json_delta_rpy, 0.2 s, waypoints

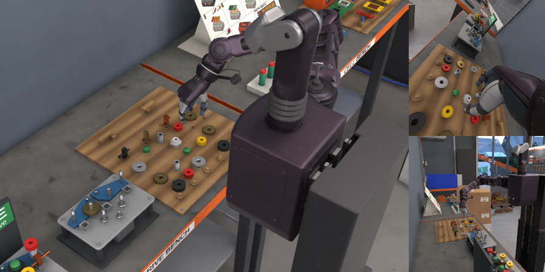R 428 -241 1000, 0 1 -100, 34 94 1, 32, tips 13 8 104, 12 70 106, 5 36 62, -8 34 55, -18 32 50. Base. Camera -275 717 1990, 42 -61 -67, -81 -59 3

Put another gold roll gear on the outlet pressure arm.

{"arm": {"position": {"x": -0.3, "y": -57.6, "z": -9.5}, "rotation": {"roll": -0.4, "pitch": 0.1, "yaw": -3.0}, "thumb": {"thumb_x": -0.7, "thumb_y": 0.3, "thumb_z": 0.0}, "index": {"index_x": 0.0, "index_y": -0.2, "index_z": 0.0}, "middle": {"middle_x": 0.0, "middle_y": 0.0, "middle_z": -0.3}, "ring": {"ring_x": -0.1, "ring_y": -0.4, "ring_z": -0.7}, "little": {"little_x": 0.2, "little_y": 0.0, "little_z": 0.1}}}
